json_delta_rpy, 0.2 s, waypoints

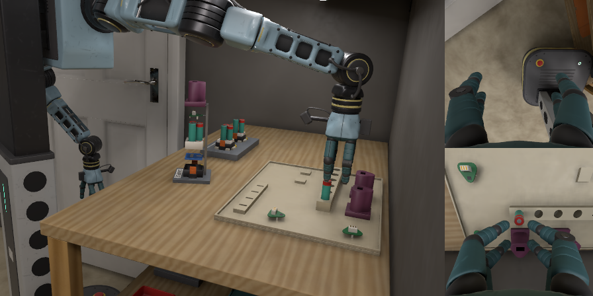R 346 -700 952, 0 0 -100, 88 48 0, 28, tips 19 -22 131, 19 22 131, -19 22 131, -19 -22 131. L 182 248 588, 0 0 -100, 0 -100 0, 112, tips 19 66 131, 19 -66 131, -19 -66 131, -19 66 131. Base. Camera -372 -1151 1224, 63 73 -27, 77 -64 5

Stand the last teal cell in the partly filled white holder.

{"right": {"position": {"x": -0.2, "y": -0.2, "z": -1.1}, "rotation": {"roll": -0.2, "pitch": 0.0, "yaw": 0.0}, "grip": 0.24, "thumb": {"thumb_x": 0.0, "thumb_y": 0.2, "thumb_z": -0.1}, "index": {"index_x": 0.0, "index_y": 0.1, "index_z": -0.1}, "middle": {"middle_x": 0.0, "middle_y": -0.3, "middle_z": 0.1}, "ring": {"ring_x": 0.0, "ring_y": 0.4, "ring_z": 0.1}}, "left": {"position": {"x": -0.2, "y": -0.1, "z": 0.1}, "rotation": {"roll": 0.0, "pitch": -0.1, "yaw": 0.0}, "ring": {"ring_x": 0.0, "ring_y": 0.1, "ring_z": 0.0}}, "base": {"forward": 0.2, "left": 0.1, "turn_left": 0.0}}
